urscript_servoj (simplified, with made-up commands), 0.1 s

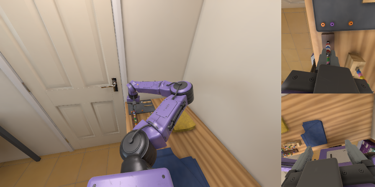R joints 148 2 83 63 88 145 -170, 355 46 496, 0 0 -100, 0 -100 0, 94. L joints 113 32 -91 107 100 -87 -30, 66 666 110, 0 0 -100, 99 -15 0, 12. Torso joints 700. Base. Head 84 33. Camera 59 89 636, 9 83 -55, 99 -10 0
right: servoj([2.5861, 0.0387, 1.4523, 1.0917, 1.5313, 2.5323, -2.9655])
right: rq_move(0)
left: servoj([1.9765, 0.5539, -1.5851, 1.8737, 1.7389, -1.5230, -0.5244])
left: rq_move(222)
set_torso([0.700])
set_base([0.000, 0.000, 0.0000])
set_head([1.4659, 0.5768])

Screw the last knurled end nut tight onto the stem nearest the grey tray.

right: servoj([2.5908, 0.0343, 1.4472, 1.0823, 1.5299, 2.5401, -2.9766])
left: servoj([1.9504, 0.5542, -1.5885, 1.8717, 1.7674, -1.5528, -1.1101])
left: rq_move(237)
set_torso([0.698])
set_base([0.000, 0.000, -0.0004])
